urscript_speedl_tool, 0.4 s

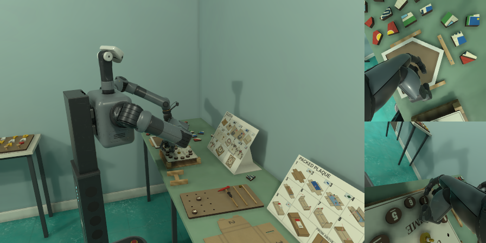R -111 785 1698, -2 100 2, -81 -3 59, 14, tips 16 25 107, 26 67 109, 6 45 64, -14 42 57. L -73 722 1951, 41 71 -58, 27 -70 -66, 14, tips 17 -25 107, 26 -68 109, 6 -44 74, -13 -40 67. Base. Camera 830, -1 32 95, 100 2 0

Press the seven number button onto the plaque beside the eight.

speedl(in_tool([0.000, 0.002, -0.021, 0.06, -0.01, 0.00]), a=5) # right
rq_move(215) # right
set_thumb([0.002, -0.002, 0.000]) # right
set_index([0.000, 0.003, 0.000]) # right
set_middle([0.000, -0.004, 0.020]) # right
set_ring([0.000, -0.003, 0.016]) # right
speedl(in_tool([0.000, 0.000, 0.000, 0.00, 0.00, 0.00]), a=5) # left
rq_move(218) # left
set_thumb([0.000, 0.000, 0.000]) # left
set_index([0.000, 0.000, 0.000]) # left
set_middle([0.000, 0.000, 0.000]) # left
set_ring([0.000, 0.000, 0.000]) # left
set_base([0.000, 0.000, 0.000])
